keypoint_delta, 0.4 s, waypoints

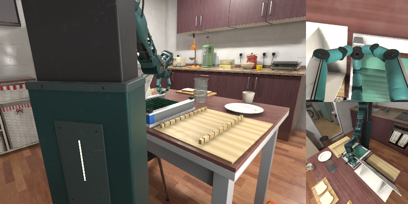R 56 234 1147, -1 100 6, 33 6 -94, 22, tips 0 -19 152, 17 10 152, -17 10 153. Base. Camera 322, -1 26 97, 100 2 0

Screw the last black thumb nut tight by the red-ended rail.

R500500499504499508498500497t500497500i503501500m499501500 B500500500
